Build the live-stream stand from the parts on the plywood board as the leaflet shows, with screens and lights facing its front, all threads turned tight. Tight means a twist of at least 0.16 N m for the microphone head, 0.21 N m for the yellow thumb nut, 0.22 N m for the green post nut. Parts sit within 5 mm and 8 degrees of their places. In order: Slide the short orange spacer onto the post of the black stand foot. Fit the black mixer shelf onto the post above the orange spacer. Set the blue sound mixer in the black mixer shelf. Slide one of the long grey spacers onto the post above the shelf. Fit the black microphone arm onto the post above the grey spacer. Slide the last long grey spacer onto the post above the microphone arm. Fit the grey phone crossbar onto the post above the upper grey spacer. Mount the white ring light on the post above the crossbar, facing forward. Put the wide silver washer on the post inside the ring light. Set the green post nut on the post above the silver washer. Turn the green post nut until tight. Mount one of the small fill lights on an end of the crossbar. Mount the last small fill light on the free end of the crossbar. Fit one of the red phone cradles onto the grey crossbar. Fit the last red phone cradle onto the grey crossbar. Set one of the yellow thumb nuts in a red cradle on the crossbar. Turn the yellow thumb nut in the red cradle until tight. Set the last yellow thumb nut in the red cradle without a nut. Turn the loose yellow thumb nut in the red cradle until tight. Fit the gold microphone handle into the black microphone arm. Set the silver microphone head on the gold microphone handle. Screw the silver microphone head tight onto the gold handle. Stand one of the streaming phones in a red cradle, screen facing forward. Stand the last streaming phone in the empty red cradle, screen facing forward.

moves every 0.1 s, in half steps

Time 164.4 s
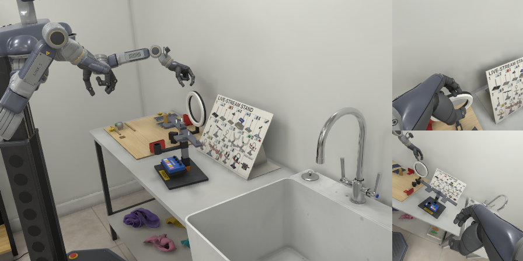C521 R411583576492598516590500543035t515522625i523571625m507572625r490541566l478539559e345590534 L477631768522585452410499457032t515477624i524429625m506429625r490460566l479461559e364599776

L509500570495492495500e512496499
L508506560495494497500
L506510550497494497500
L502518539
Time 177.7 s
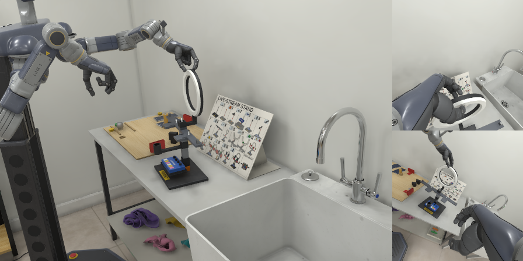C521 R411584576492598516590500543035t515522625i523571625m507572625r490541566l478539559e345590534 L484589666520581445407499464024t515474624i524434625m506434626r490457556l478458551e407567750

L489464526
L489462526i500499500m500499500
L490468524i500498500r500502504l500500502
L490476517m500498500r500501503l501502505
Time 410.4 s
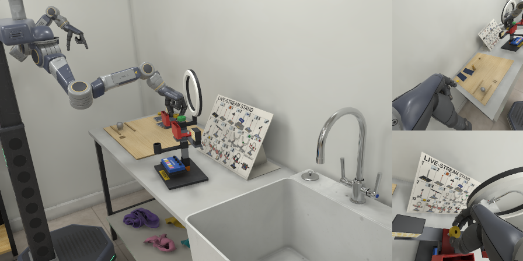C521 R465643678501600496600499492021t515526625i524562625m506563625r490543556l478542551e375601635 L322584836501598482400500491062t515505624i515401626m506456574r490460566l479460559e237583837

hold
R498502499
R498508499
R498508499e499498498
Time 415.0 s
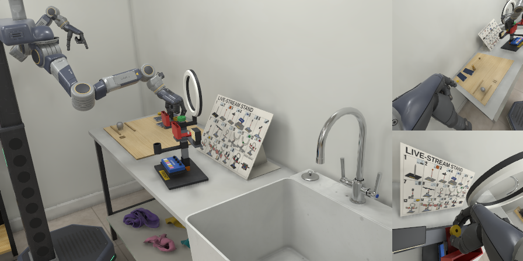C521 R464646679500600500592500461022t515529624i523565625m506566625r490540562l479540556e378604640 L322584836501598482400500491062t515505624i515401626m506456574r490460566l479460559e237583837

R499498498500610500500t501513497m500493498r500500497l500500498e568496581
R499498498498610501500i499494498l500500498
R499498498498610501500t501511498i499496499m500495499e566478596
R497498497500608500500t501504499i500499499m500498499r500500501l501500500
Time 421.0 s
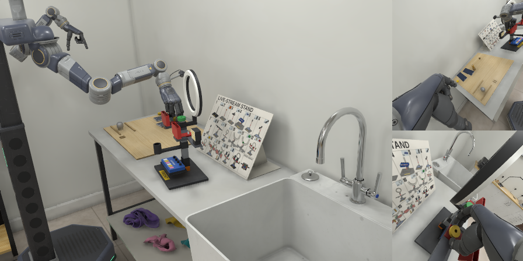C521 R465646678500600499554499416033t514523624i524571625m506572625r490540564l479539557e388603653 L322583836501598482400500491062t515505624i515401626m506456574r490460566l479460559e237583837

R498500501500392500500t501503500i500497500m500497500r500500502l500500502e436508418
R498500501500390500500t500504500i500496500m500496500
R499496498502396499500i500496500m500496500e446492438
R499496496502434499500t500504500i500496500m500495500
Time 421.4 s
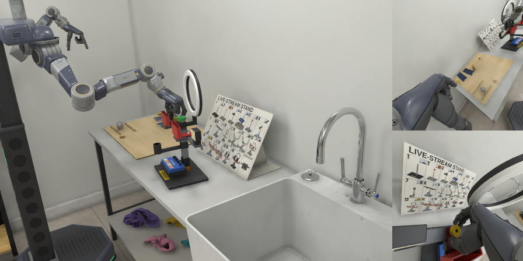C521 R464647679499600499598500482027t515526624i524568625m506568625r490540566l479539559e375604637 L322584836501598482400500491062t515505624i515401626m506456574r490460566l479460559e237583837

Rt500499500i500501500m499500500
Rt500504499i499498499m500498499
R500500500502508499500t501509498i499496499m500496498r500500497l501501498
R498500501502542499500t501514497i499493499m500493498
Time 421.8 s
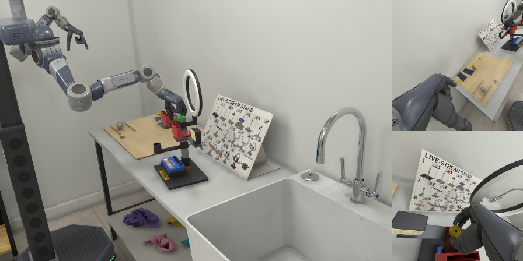C521 R465646678500600499599500490024t515527624i523566625m506567625r490540565l479539559e374604636 L322584836501598482400499491062t515505624i515401626m506456574r490460566l479460559e237583837

R498498499500582500500r500500497l501500497e543506544
R499498498500604500500i499494499r500500497l500500498
R501498498500610500500i499493498m500493498r500500497l500500498e568494581
R499500498498612501500r500500497l500500498
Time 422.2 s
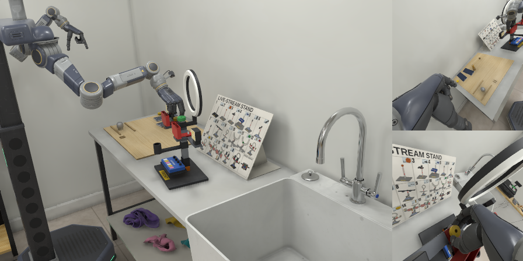C521 R465646678500600500569501428022t514528624i523565625m506566625r490540561l479540556e385604648 L322584836501598482400500491062t515505624i515401626m506456574r490460566l479460559e237583837

R499500498498612501500t502510498i500495499m500495499l500500498e566478596
R498498499498608501500t501504499i500499500m500498500r500500501l501500500
R498498499500602500500t501500500i500501500m500501500l500500501
R498500499500570500500t500498500i499503500m500502500
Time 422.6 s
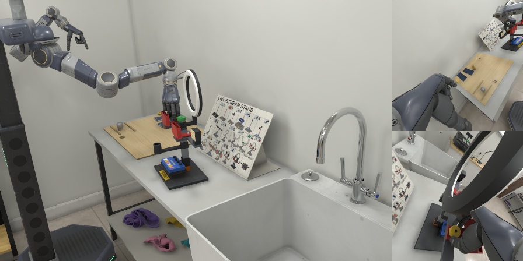C521 R465646678500600500495500400024t514527624i524566625m506566625r490539561l479540555e397599669 L322584836501598482400500491062t515505624i515401626m506456574r490460566l479460559e237583837

R496500501498530501500t501497500i499504500m500504500l500500501
R496498499t500496500i500504500m500504500
Rt500497500i500503500
Rt500498500r500500502l500500501
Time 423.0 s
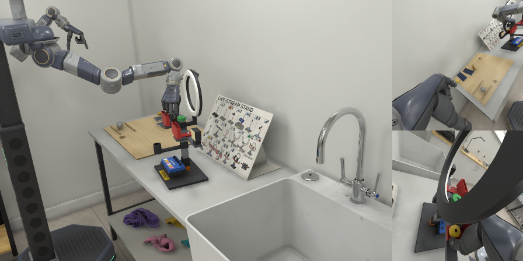C521 R465646678499600499482499402032t514524624i523570625m506571625r490540561l479540556e399597673 L322584836501598482400500491062t515505624i515401626m506456574r490460566l479460559e237583837

Rt501498500i500501500l500500502
R499500498502486499500i500501500r500501503l500499502
R499500498502448499500r500500502l500500502e480520451
R499500496500414500500r500500502
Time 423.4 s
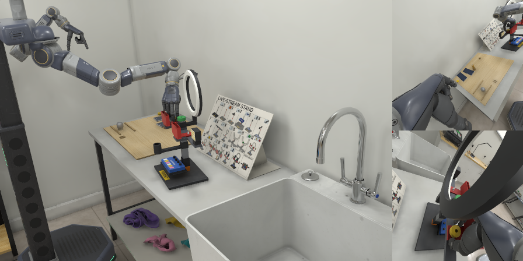C521 R465646678500600500500500400034t515522624i523572625m506571625r490540564l478539558e397600668 L322584836501598482400499491062t515505624i515401626m506456574r490460566l479460559e237583837

R497500497500398500500r500500502l501500502e450526410
R495498497500394500500
R496500499500392500500e439514413
R498500501500390500500t500504500i500496500m500496500
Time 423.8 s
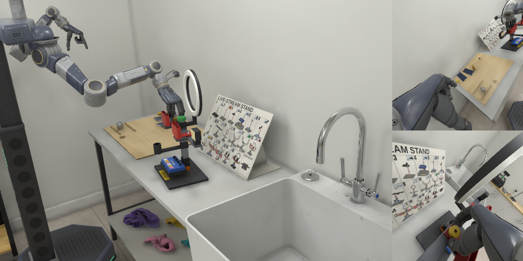C521 R465646678499600499572500430035t515522624i523572625m506571625r490540566l479539560e384604648 L322584836501598482400500491062t515505624i515401626m506456574r490460566l479460559e237583836

R498500501502390499500t500505500m500495500e439500428
R500498500502398499500i500496500m500495500
R499496498501438498500t500504500i500495500m500496500
Rt500501500i500499500m500499500
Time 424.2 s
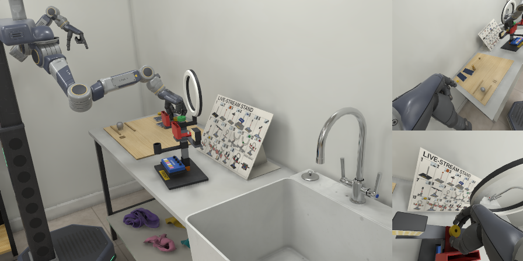C521 R464647678500600499600500492025t515527624i523567625m506567626r490540566l479539560e374604636 L322583836501598482400500491062t515505624i515401626m506456574r490460566l479460559e237583837

R500498500502500499500t500505499i500498500m500497499r500500498l500500499
R500498500500510500500t500508498i500497499m500496498r500500497l500500497
R498498501500546500500l501500497
R498498501500586500500t501511497i499495498m500494498r500500497e546504547
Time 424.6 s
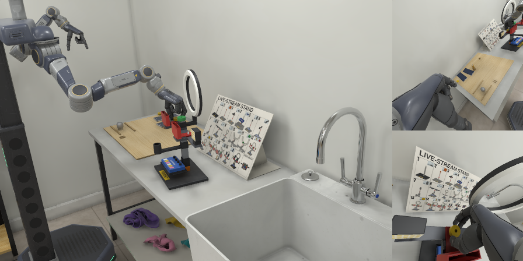C521 R464647678500600499597500478023t514528624i524566625m506566625r490540564l479539557e375605638 L322584836501598482400500491062t515505624i515401626m506456574r490460566l479460559e237583837

R500498500500606500500t502512497i499494498r500500497l501500497
R499498498500610500500t503513497i499493499m500493498e569490578
R499498498500612500500i499494499r500500497
R499496498498612501500t503510498i499495499m500495499l500500499
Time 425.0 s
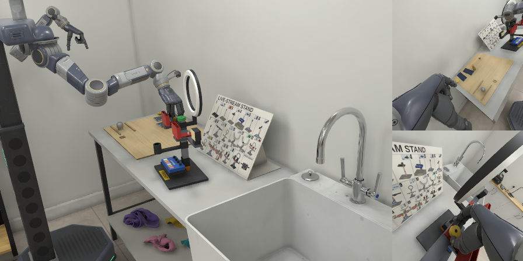C521 R465647678499600500551501414022t514528624i524565625m507565625r491540561l480539555e389604654 L322584836501598482400499491062t515505624i515401626m506456574r490460566l479460559e237583837

R499498498498608501500t501504499i500499499m500499499r500500501l500500501e561468599
R499498498498600501500t500499500i500501500m500501500
R498498499500566500500t500498500i500503500m500503500
R496498499500522500500t501497500i500504500m500504500
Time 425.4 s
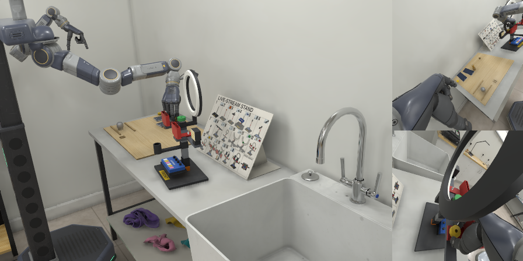C521 R465647678499600500485500401025t513527624i524567625m507567625r491540561l479539555e398598672 L322584836501598482400499491062t515505624i515401626m506456574r490460566l479460559e237583837

R497498497500468500500t501497500i500504500m500503500
R497498497500424500500t501497500i500502500m500503500e467528432
R497498497500402500500t501498500i500502500m500503500r500500502l500500502
R498498499500394500500t501498500e444524410
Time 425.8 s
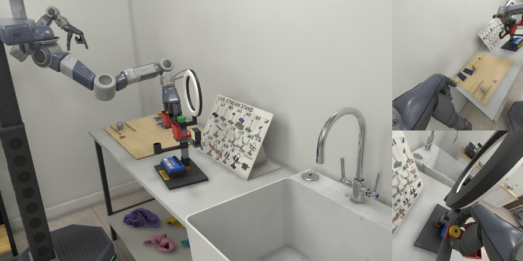C521 R465646678499600500531500405032t514523624i524570625m507571625r491540562l479539556e392603659 L322584836501598482400500491062t515505624i515401626m506456574r490460566l479460559e237583837

R498500501500392500500
R498500501500390500500t501502500i500500501m500499500r499501503l500500503e435510416
R498500501502390499500t501505500i500496500m500495500
R498498499502392499500e442494433
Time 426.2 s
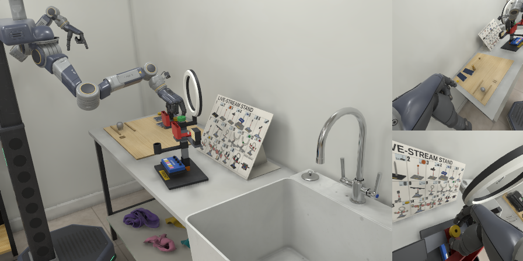C521 R465647678499600499592500460031t515524624i524570626m507570625r490540565l479539559e378605641 L322584836501598482400500491062t515505624i515401626m506456574r490460566l479460559e237583837

R498496499501426498500t500504500i500494500m500495500
R499496496501472498500t500499500i499500500m499500500
Rt500504499i500498499m500498499r500500499l500500499
R500500500502504499500t501508498i499497499m500497499r500500497l501500497
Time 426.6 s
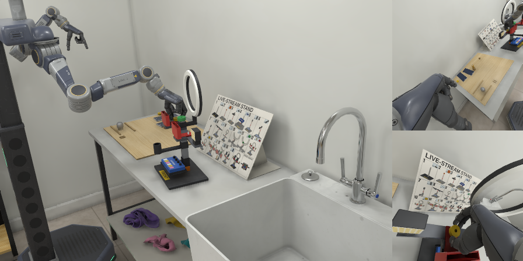C521 R464647678500600499600500492026t515526624i523567625m506567625r490540566l479539560e373604636 L322583836501598482400500491062t515505624i515401626m506456574r490460566l479460559e237583837

R500498500500534500500t501510498i500495499m500495499
R500498500500576500500r500500497e540504541
R500500500500602500500t501510498r500500497l501500497
R499498498500610500500t502511497i499495499m500495498e567494577
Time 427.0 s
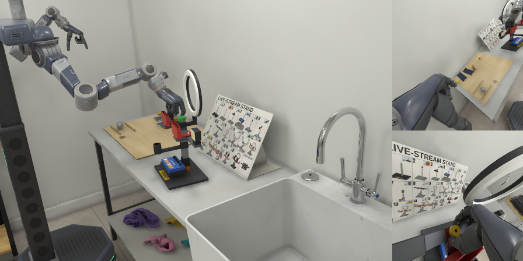C521 R465647678500600500585500447022t514528624i524566625m506565625r490540562l479539557e380605644 L322583836501598482400500491062t515505624i515401626m506456574r490460566l479460559e237583837

R499498498500612500500t502513497i499495499r500500497
R501498498498612501500t502511497l500500498
R499498498498608501500t501505499i500498500m500498500r500500499l500500499e562470597
R499498496498604501500t501500500i500501500m500501500r500500501l500500501
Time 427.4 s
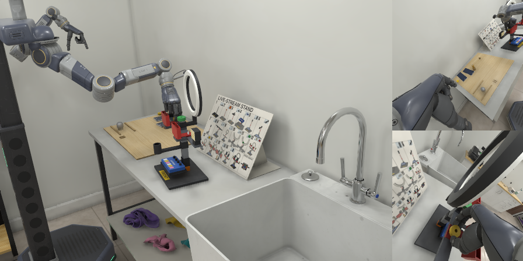C521 R465647678499600500518500402022t514528624i524565625m506565625r490540560l479539554e394602663 L322584836501598482400500491062t515505624i515401626m506456574r490460566l479460559e237583837

R498498499498580501500t501498500i500502500m500502500
R498498499500538500500t501498500i500504500m500504500
R497498497500510500500t501497500i500505500m500504500
R497498497t500497500i500503500
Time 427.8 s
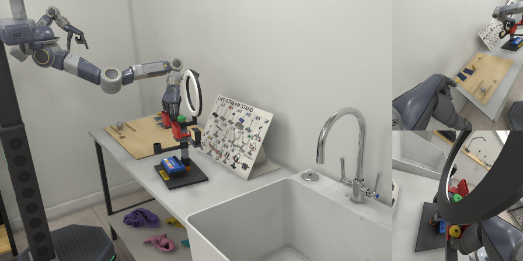C521 R465647678499600500482500402029t514525624i524569625m507569625r490540561l479539555e399597673 L322584836501598482400499491062t515505624i515401626m506456574r490460566l479460559e237583837

hold
Rm500501500r500500502l500500501
R499500498500476500500t501499500i500501500m500501500l500500502
R499500498500436500500m500501500r500501503l500500503e473526441
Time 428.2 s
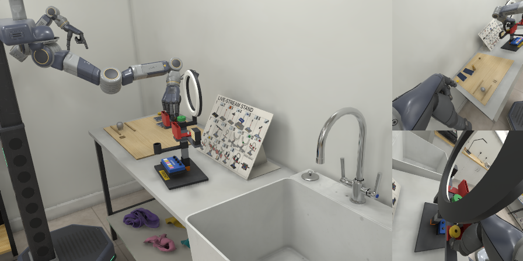C521 R465646678499600500489500401033t514523624i524571625m507571625r490540562l479539556e398598671 L322584836501598482400500491062t515505624i515401626m506456574r490460566l479460559e237583837

R498500499500408500500r500500502l500500502
R495500497500396500500r500500502l500500502e446528409
R495498497502392499500t500499500r500500502
R496498499502392499500e437514414
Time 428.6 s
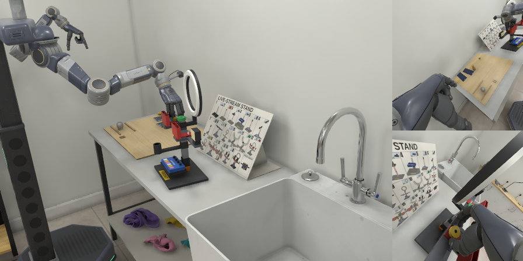C521 R465647678499600499561500421034t515523624i524571625m507571625r490540565l478539559e386605651 L322583836501598482400500491062t515505624i515401626m506456574r490460566l479460559e237583837

R498500501500392500500t500504500i500496500m500495500
R500500500500390500500e440498432
R500498500502408499500i500496500
R499496498503452497500t500503500i500496500m500496500
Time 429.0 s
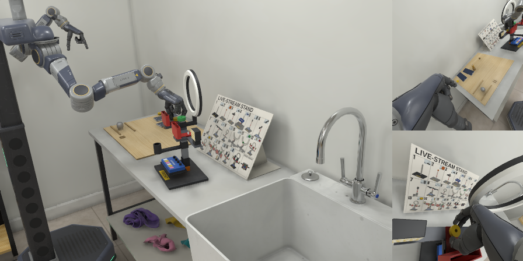C521 R464647678499600498599500487027t515526624i524568625m507567625r490540566l478539559e374605637 L322583836501598482400500491062t515505624i515401626m506456574r490460566l479460559e237583837

Rt500503500
R499498498500502500500t500501500i499500500m500499500
R500500500500520500500t500505499i499499499m500498499r500500499l501500499
R499500498500560500500t501509498i499497499m500496498r500500497l501500497e529502529
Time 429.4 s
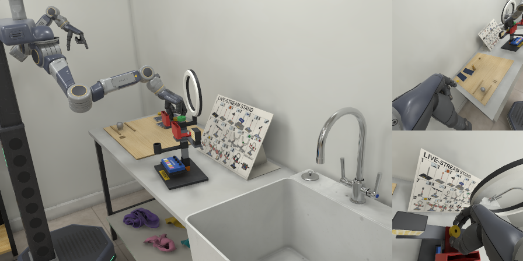C521 R465647678500600499599500486025t515526624i523566625m507566625r490540566l479539559e374605637 L322584836501598482400500491062t515505624i515401626m506456574r490460566l479460559e237583837

R498500499500592500500t501511497i500496499
R500498500500608500500t502511497i500495499m499496498r500500497e563498570
R500498500500612500500t502512497m499495498r500500497l501500498
R499498498500612500500i499495499l501501498e569482591
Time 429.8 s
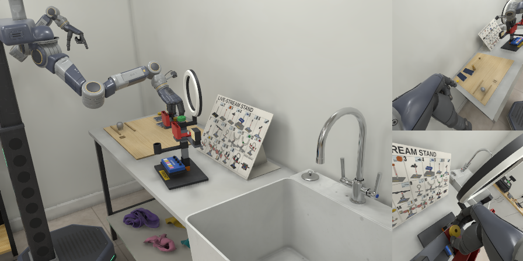C521 R465647678499600500563500422023t514527624i524565625m506565625r490540562l479539556e386605651 L322584836501598482400500491062t515505624i515401626m506456574r490460566l479460559e237583837

R499498498498610501500t502507498i500497499m500497499r500500499l500500499
R499498498498606501500t500501500i500499500m501500500r500500501l500500501
R499498498500592500500t500499500i500502500m500502500r500500502
R498498499500552500500t501498500i500504500m500503500
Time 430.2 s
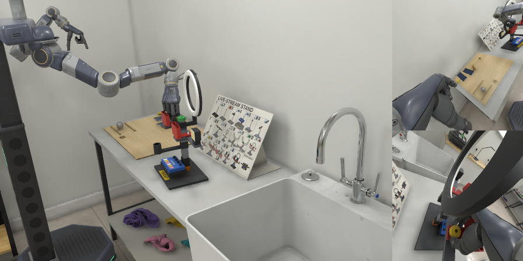C521 R465647678500600500490500400025t513526624i524565625m507566625r491540562l479539556e398599671 L322584836501598482400500491062t515505624i515401626m506456574r490460566l479460559e237583837

R496498499500506500500t501497500i500505500m500504500
R495498497500454500500e483514455
R497498497500416500500m500503500l500500501
R497500497500398500500i500501500r500500502l500500502
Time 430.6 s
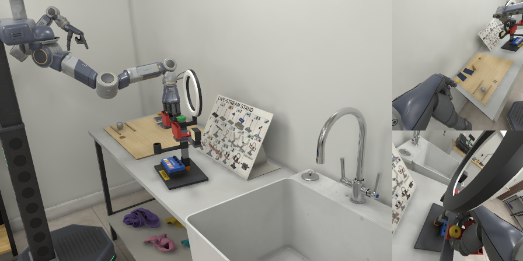C521 R465647678499600500517500402032t514523624i524570625m507570625r491540563l479539556e394602663 L322584836501598482400500491062t515505624i515401626m506456574r490460566l479460559e237583837

R498500499500392500500t501499500i500501500e443524412
R498500501500390500500i500501500l500500502
R498500501500390500500t501504500i500497500m500497500r499500502l500500502e436508418
R498498501502392499500m500496500
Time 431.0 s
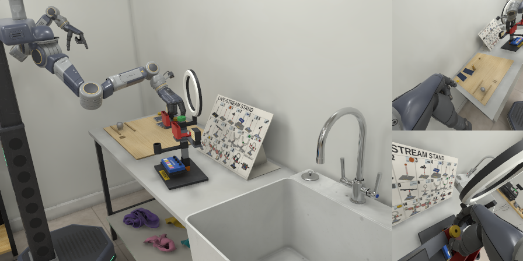C521 R465647678499600499585500447032t515523624i524570625m506571625r490540565l479539559e380606644 L322584836501598482400500491062t515505624i515401626m506456574r490460566l479460559e237583837

R498496499502400499500i500496500m500496500
R499496498501438498500t500503500i500496500m500496500e470492467
Rt500500501i500499500m500501500
R499500498t500503500m500499500r500500499l500500499
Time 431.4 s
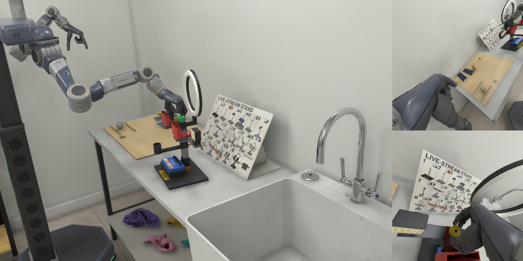C521 R465647678500600499600500492025t515526624i524566625m506567625r490540566l479539560e373605636 L322583836501598482400500491062t515505624i515401626m506456574r490460566l479460559e237583837

R499500498500510500500t501508498i499498499m500497499r500500497l500500497
R499500498500546500500t500505499i500499500m500498500l501500497
R499500498500586500500t500506499i500497500m500497500r500500497e544506548
R499498498500606500500t501507499m500496499r500500497l501501498
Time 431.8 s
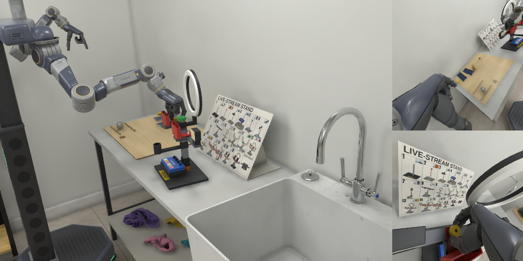C521 R465647678500600499591500460024t515528624i524566625m506567625r490540563l479539557e378606641 L322584836501598482400500491062t515505624i515401626m506456574r490460566l479460559e237583837

R499498498500610500500t501508498i499496499m500495498l501500498e567492579
R499500498500612500500t502510497i499496499m500495498r500500497l500500498
R499500498498610501500t501508498i499497499m500496499l500500499
R498498499498606501500t501503500i500499500m500499500r500501500e560466596
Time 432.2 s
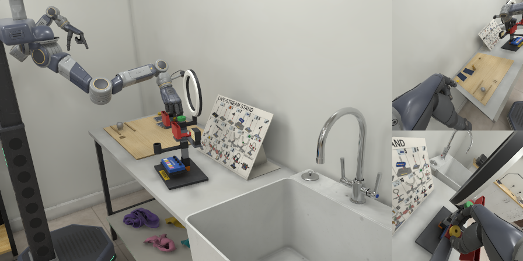C521 R465647678500600500532500405023t514528624i523565625m507566625r490540560l479540554e392604660 L322584836501598482400499491062t515505624i515401626m506456574r490460566l479460559e237583837

R497498497500600500500t500499500i500502500m500501500r500500502l500500501
R498498499500568500500t500498500i500503500m500503500
Rt501497500i500505500m500504500r500500501
R496498499501504502500t501496500i500505500m500505500
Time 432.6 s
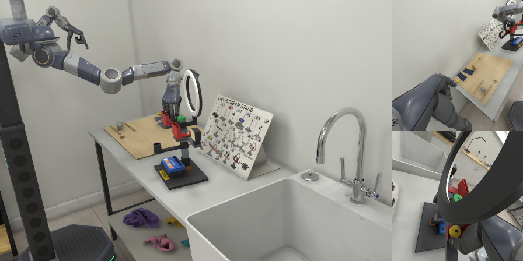C521 R465647678500600500482500402028t514525624i524568625m507569625r490540562l478540555e399598673 L322584836501598482400499491062t515505624i515401626m506456574r490460566l479460559e237583837

Rm500503500r500500502l501500502
Rl501499502
R499500498499496498500t500499500r500500502l501499503
R501500498499466498500r500500502l500500502
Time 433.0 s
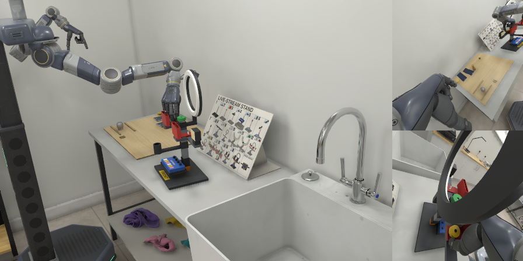C521 R465646678499600500483500401034t515522624i524571625m507572625r490540564l479539558e399598673 L322584836501598482400500491062t515505624i515401626m506456574r490460566l479460559e237583837

R499500498500426500500r500500502l500500502e467530432
R495500497500402500500
R495500497500394500500e443528408
R496500499500392500500
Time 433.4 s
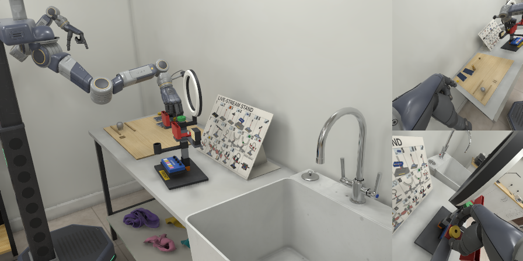C521 R465647678500600499548499413034t515522624i524571625m507572625r490540566l479539559e389604655 L322584836501598482400500491062t515505624i515401626m506456574r490460566l479460559e237583837

R498500501500390500500t500501500m499499500e436512418
R498500501502390499500t500505500i500496500m499495500
R498498501502392499500m500495500e442494433
R499496498502422499500t500505500m500495500
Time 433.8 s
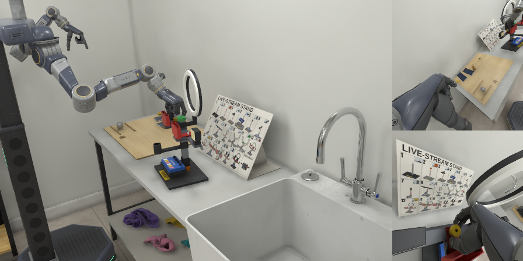C521 R464647679500600499597500477028t515526624i524569625m506568625r490540566l479539559e375606638 L322584836501598482400500491062t515505624i515401626m506456574r490460566l479460559e237583837

R501496496501466498500t500504500i500496500m500499500
Rt500502499i500499500m500499499
R498500501500502500500t500508498i500498500m500497499r500501499l500500499
R498500501501532502500t501513496i499496499m500494498r500500497l501500497
